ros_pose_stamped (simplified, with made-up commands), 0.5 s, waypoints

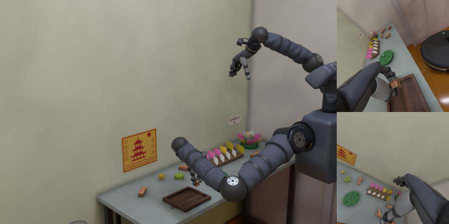R 451 141 1220, 0 0 -100, 100 0 0, 96, tips 15 -12 123, 21 106 124, 4 106 125, -13 107 122, -28 104 102. L 371 456 788, 0 1 -100, -35 94 0, 18, tips 15 -31 124, 24 -64 125, 6 -64 125, -10 -43 56, -22 -42 51. Base. Camera -834 1361 1509, 82 -52 -26, -54 -84 -2
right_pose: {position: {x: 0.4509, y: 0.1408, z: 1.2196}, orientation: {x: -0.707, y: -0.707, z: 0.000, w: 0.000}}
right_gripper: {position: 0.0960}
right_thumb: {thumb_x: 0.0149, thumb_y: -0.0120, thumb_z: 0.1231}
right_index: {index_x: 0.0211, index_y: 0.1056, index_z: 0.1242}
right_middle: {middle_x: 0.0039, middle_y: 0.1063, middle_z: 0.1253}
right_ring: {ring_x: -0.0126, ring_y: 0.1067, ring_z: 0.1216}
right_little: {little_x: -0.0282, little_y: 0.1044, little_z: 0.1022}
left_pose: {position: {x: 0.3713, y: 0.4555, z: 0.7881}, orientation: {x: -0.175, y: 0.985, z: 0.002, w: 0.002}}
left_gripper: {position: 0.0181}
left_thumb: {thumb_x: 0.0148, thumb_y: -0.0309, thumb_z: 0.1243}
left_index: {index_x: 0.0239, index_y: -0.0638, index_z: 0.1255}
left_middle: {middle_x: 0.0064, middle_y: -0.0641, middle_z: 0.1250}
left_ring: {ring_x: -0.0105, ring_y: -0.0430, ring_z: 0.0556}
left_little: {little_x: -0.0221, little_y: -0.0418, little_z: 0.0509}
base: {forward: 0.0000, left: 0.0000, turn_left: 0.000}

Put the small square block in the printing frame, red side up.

right_pose: {position: {x: 0.4506, y: 0.1407, z: 1.2197}, orientation: {x: -0.707, y: -0.707, z: 0.000, w: 0.000}}
left_pose: {position: {x: 0.3562, y: 0.4397, z: 0.7606}, orientation: {x: -0.094, y: 0.996, z: -0.002, w: -0.001}}
left_gripper: {position: 0.0033}
left_thumb: {thumb_x: 0.0169, thumb_y: -0.0473, thumb_z: 0.1192}
left_index: {index_x: 0.0226, index_y: -0.0560, index_z: 0.1231}
left_middle: {middle_x: 0.0060, middle_y: -0.0562, middle_z: 0.1221}
left_ring: {ring_x: -0.0103, ring_y: -0.0425, ring_z: 0.0556}
left_little: {little_x: -0.0216, little_y: -0.0417, little_z: 0.0508}
